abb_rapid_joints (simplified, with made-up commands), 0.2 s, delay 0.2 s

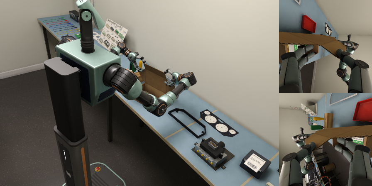R joints 36 11 71 73 -91 104, 635 -119 1073, 18 88 -43, 0 -44 -90, 53, tips 0 -35 145, 12 38 146, -12 33 146. L joints 37 9 71 70 -91 104, 636 99 1073, 17 -88 -43, 0 -44 90, 60, tips 0 38 146, 12 -40 147, -12 -37 147. Torso joints 795. Base. Camera -577 -867 1924, 63 51 -58, 66 -75 6
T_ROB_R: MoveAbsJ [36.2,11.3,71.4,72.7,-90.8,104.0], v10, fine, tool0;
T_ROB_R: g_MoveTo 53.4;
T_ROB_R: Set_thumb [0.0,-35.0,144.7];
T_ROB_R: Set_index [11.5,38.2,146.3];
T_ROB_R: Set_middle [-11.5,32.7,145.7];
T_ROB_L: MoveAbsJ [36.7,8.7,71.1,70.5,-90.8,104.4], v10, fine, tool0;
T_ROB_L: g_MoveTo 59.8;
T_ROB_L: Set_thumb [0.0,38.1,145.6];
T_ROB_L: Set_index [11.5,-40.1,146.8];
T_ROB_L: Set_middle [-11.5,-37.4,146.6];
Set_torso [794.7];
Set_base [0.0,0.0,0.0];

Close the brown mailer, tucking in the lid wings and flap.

T_ROB_R: MoveAbsJ [30.6,11.8,79.1,70.9,-86.7,89.0], v200, fine, tool0;
T_ROB_R: g_MoveTo 46.5;
T_ROB_R: Set_thumb [0.0,-32.8,145.0];
T_ROB_R: Set_index [11.5,32.7,146.6];
T_ROB_R: Set_middle [-11.5,32.7,146.1];
T_ROB_L: MoveAbsJ [31.0,8.8,79.5,67.8,-87.0,89.6], v200, fine, tool0;
T_ROB_L: g_MoveTo 39.4;
T_ROB_L: Set_thumb [0.0,28.2,144.1];
T_ROB_L: Set_index [11.5,-29.6,145.8];
T_ROB_L: Set_middle [-11.5,-29.8,145.5];
